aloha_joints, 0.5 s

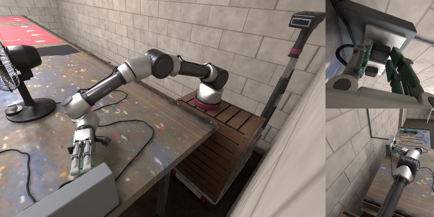R joints 12 66 49 96 79 -26, 1082 1 99, 41 91 1, -1 0 100, 39. Camera 1120 326 514, -60 -57 -57, -72 69 6
[0.203, 1.154, 0.851, 1.669, 1.374, -0.451, 0.35]

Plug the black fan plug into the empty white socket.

[0.176, 1.153, 0.855, 1.680, 1.360, -0.462, 0.26]
